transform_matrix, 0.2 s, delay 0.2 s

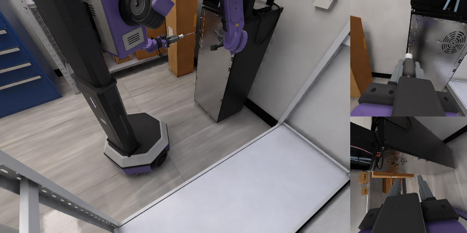R 440 -445 890, 80 31 -50, -21 -64 -74, 47. L 562 14 763, 92 -38 0, -38 -92 -5, 29. Base. Camera -403 -727 1312, 51 41 -76, 60 -80 -3
right matrix: 0.556 -0.211 0.804 0.440 -0.699 -0.642 0.315 -0.445 0.450 -0.737 -0.504 0.890; gripper: 0.047
left matrix: -0.017 -0.380 0.925 0.562 -0.044 -0.924 -0.381 0.014 0.999 -0.047 -0.001 0.763; gripper: 0.029
base: 0.000 0.000 0.000

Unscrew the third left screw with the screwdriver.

right matrix: 0.556 -0.211 0.804 0.441 -0.699 -0.642 0.315 -0.445 0.450 -0.737 -0.504 0.840
left matrix: -0.020 -0.380 0.925 0.563 -0.042 -0.924 -0.381 0.014 0.999 -0.046 0.003 0.713; gripper: 0.020
